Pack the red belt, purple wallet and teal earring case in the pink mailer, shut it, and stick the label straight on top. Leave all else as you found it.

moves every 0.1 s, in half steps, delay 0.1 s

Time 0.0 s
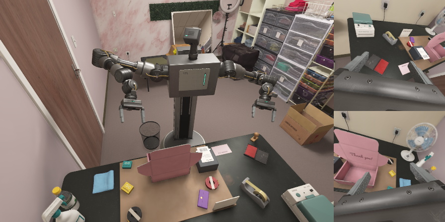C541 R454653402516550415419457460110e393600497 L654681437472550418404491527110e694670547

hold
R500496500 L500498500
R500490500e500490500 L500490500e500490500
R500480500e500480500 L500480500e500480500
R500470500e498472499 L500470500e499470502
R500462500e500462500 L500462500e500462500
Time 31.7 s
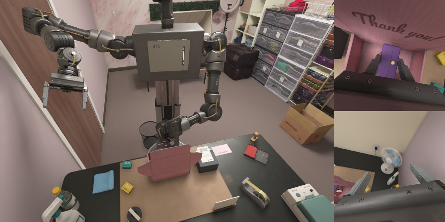C541 R408592360514550414418457462110e349539456 L501717382511589456403500476049e563650421

L502568494
L502562494
L501546496
L501530498
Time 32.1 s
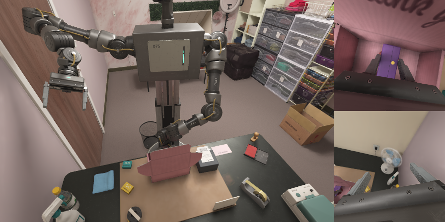C541 R408592360514550414418457462110e350539456 L502730380511589456403500476049e560647416

L500514500
L502508501500500500521
hold
hold
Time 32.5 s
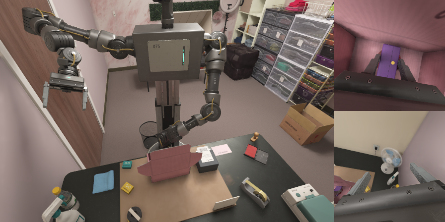C541 R408592360514550414418457462110e349539456 L502732380511589456403500476066e559647416

hold
hold
L500500500
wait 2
R503510503506496496495 L499478504
R506524507510492491481 L500454506
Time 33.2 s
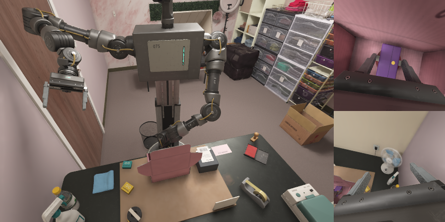C541 R408592360514550415418457461110e349540456 L502732380511589456403500476070e560647416

R510538513516488487500 L501430509500502500500
R515548517522484483490 L501416509500504500476
R518558520525482480500 L509416510497510501500
R519564523524482477500 L519424512495520502476
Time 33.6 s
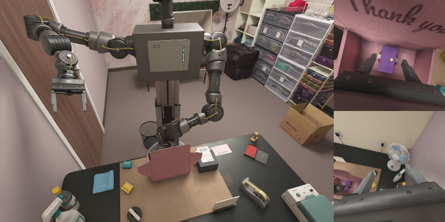C541 R410601363528558424419472449084e346551458 L502717382509589456402499478057e565651422

R520572525525482476500 L531436515492528503500
R522580526525484476500 L535446514490534504500
R523590529525488476500 L538454513490536504500
R525596529522492477500 L537456515491538505500
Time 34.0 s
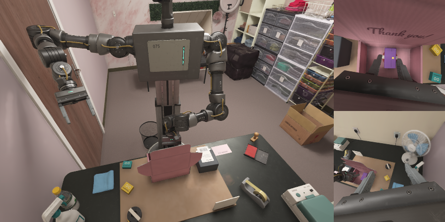C541 R414616368547564439423496436084e344560458 L508704385497586449400496499040e579652424

R522602531520496478500 L537456515491540505500
R522604531516500481500 L535458514491540505500
R520606530515506484500 L537458511491540505500
R521606528512510487500 L539458511491540505500
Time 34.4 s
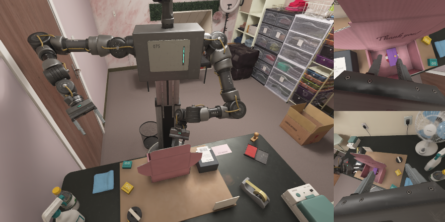C541 R419638374558564449425516436084e343570455 L515695388479582447404493527040e599635412

R520608525509516493500 L540456508493540506500
R520608525507520499500 L538456507493540508500e598428507
R518606525506522502500 L536454506491540507500e593444527
R516608524505524504500 L535456503489540506500e586452537
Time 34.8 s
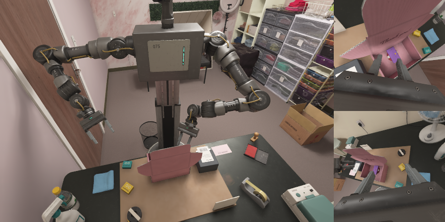C541 R423660379555565447419524446084e344587453 L522686390461578451416492553040e619619411

R514608523504526506500 L535458499491538507500e578454538
R514608523505528509500 L536466495491538507500e569452537
R514608523504530512500 L538472487491540507500
R517606522503530514500 L536480480491540507500
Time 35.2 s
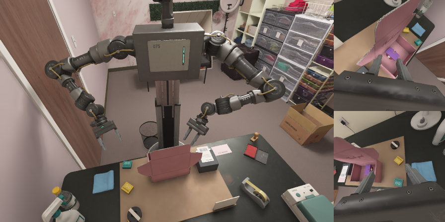C541 R426683384541569440409521463084e350609456 L530678389445573458434493575040e633609419

R516608524504530517500 L533488472491538507500
R516606524503530519500 L526494467491538505500
R516606526503530519500 L519502463491538505500
R514604523503528519500 L516506461491534505500
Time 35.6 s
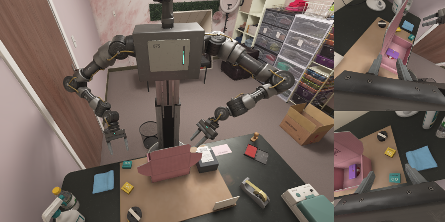C541 R430706389519574435402511484084e365634465 L536676383432568471458497591040e638602421

R513594516504524517500 L513506468494528504500
R510580506504518512500 L509504478496520505500
R506562496501512507500 L504504489497512501500
R502542490 L501502496500504500500
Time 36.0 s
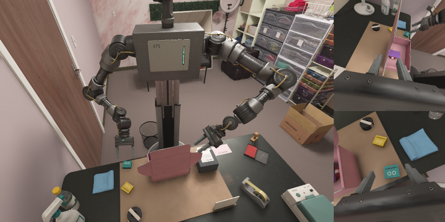C541 R433724392501577436400501499084e380649470 L539677377426564481475500597040e637601419

R499520493 L498498499500500500500
hold
hold
hold
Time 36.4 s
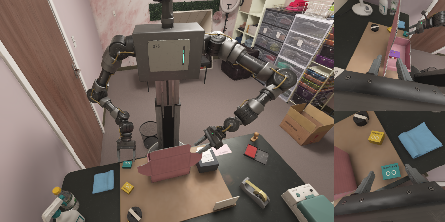C541 R433728391500577436400500500084e382650469 L539677377426564482476500597040e637601419

hold
hold
R499512497
R500524496
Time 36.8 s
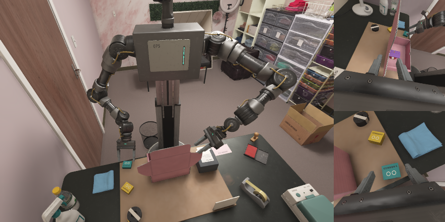C541 R433728391500577436400500500084e382650469 L539677377426564481476500597040e637601419

R501534496
R501536496
R501530498
R500520500
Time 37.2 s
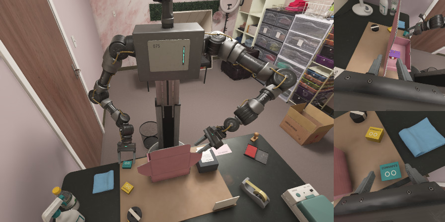C541 R433735390500576436400500500084e386653468 L539677377426564481476500597040e637601419

hold
hold
R500500500
R500502500500500500467
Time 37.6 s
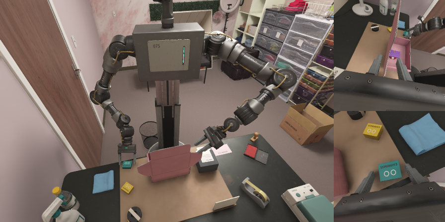C541 R433737390500577436400500500084e386653468 L539677377426564481476500597040e637601419

hold
R500500500
hold
hold
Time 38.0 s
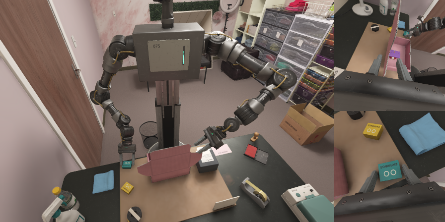C541 R433737390500576436400500500061e386653468 L539677377426564481476500597040e637601419

hold
hold
R500500500500500500495
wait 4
R500480506
R502458512
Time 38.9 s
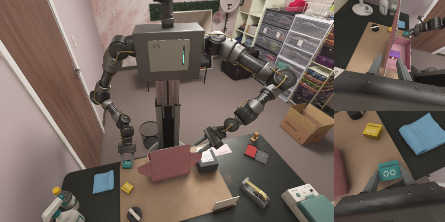C541 R433736390500577436400500500055e385653468 L539677377426564481476500597040e637601419

R509438515500498500500
R519428512
R539426505499496502500
R559432498499494502500
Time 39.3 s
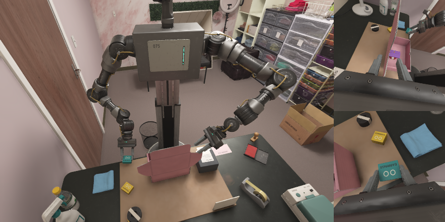C541 R435724393501577436400500499055e382650470 L539677377426564481476500597040e637601419

R581442487500490500500
R592452481500488500500
R601464478500486500500
R606474478500484500500
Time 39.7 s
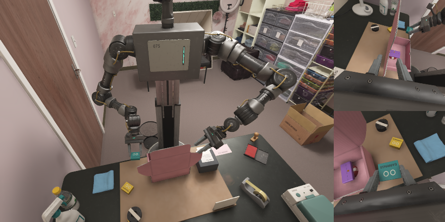C541 R455712390506577436400500490055e393657467 L539677377426564481476500597040e637601419

R609482477500482500500e571532458
R610490480500480500500e554520429
R609498481500478500500e541506409
R607502481501478498500e535498402
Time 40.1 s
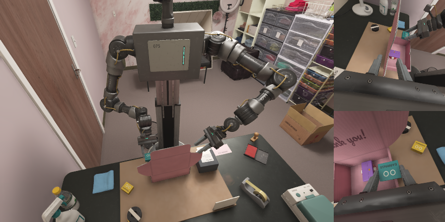C541 R478709385515577437403499476055e406662454 L539677377426564481476500597040e637601419

R604502484501478498500e534490404
R595504489501478498500e536492426
R578504493500482500500e534498458
R558504495502486501500
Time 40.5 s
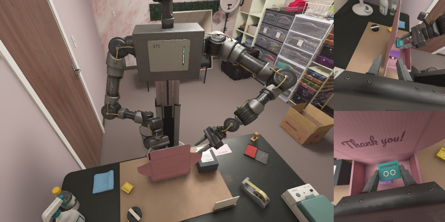C541 R498710382524576440407499463055e414661438 L539677377426564481476500597040e637601419

R530500499
R511498500501496498500
hold
hold
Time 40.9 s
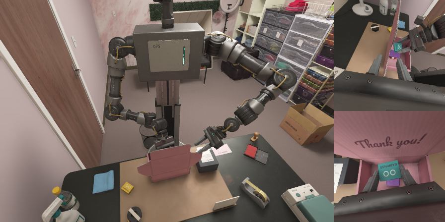C541 R502710382526577441409500459055e416661437 L539677377426564481476500597040e637601419

hold
R501522498
R501542496
R500560494
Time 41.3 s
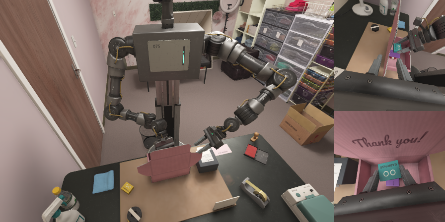C541 R502713381526577441409500459055e416661438 L539677377426564481476500597040e637601419

R501566492
R500558494
R501544496
R500526500
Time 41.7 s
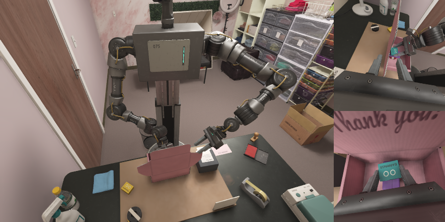C541 R502726380526577441409500459055e420663440 L539677377426564481476500597040e637601419

R500512500500500500518
R500504500
hold
hold
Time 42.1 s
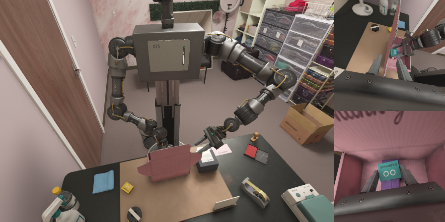C541 R502728380526577441409500459072e420663440 L539677377426564481476500597040e637601419

hold
hold
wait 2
R499480504
R498458506
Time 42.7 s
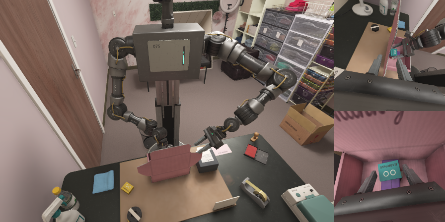C541 R502727380526577441409500459073e420663440 L539677377426564481476500597040e637601419

R494436509499496497500
R490428509501488492490e452488502
R484432507502478484500
R477446508501466477487
